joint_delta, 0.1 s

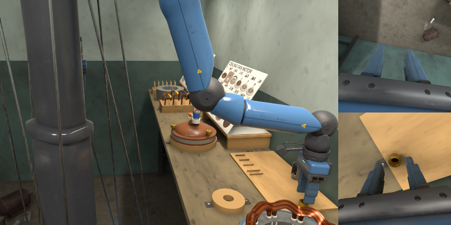R joints 66 11 74 1 -85 -1, 270 -597 43, 0 1 -100, 91 42 0, 44. L joints 44 -7 126 1 -103 -1, 348 457 218, 19 18 -97, -67 74 1, 40. Torso joints 845. Base. Camera -520 -591 515, 81 49 -32, 52 -85 2

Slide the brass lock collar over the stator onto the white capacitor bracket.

R499499494500509500500 B500500500
